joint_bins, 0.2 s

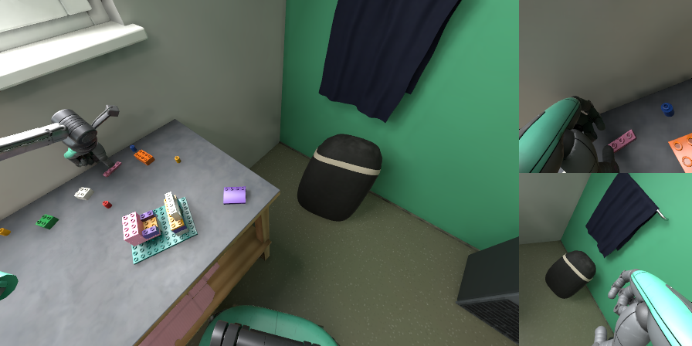R joints 62 113 -17 138 103 -71 40, 380 -298 355, 1 0 -100, 100 0 1, 28, tips 16 17 107, 16 76 108, 7 43 74, -10 40 66, -22 40 59. L joints 71 81 -79 84 47 -67 96, 481 617 34, 0 0 -100, -23 -97 0, 13, tips 17 -27 106, 18 -67 108, 6 -43 74, -10 -41 66, -21 -39 60. Torso joints 172. Base. Head 12 40. Camera 175 18 507, 59 16 -79, 20 -98 -5

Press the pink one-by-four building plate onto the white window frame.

128 128 128 128 128 128 128 74 128 128 128 128 128 128 128 128 128 128 128 128 128 128 128 123 124 126 123 125 134 133 37 128 128 128 128 128 128 128 128 128 128 128 128 128 128 128 128 128 128 128 128 128
